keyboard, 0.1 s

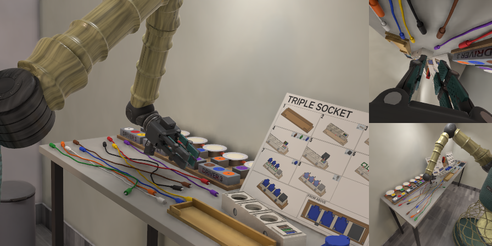R 29 494 1627, 63 40 -66, 72 0 69, 28. Camera 1422, 1 24 97, 100 -4 0

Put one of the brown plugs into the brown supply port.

> a4 f8 w2 x10
